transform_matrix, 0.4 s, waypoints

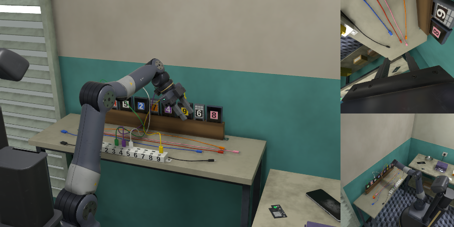R 551 -229 1020, 3 -61 -80, 96 -20 19, 46. Base. Camera -868 -686 1639, 87 32 -38, 34 -94 -2
matrix: 0.270 0.962 0.033 0.551 0.771 -0.196 -0.606 -0.229 -0.576 0.189 -0.795 1.020; gripper: 0.046
base: 0.000 0.000 0.000

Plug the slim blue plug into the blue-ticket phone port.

matrix: 0.011 1.000 -0.023 0.557 0.710 -0.024 -0.704 -0.247 -0.704 -0.009 -0.710 0.911
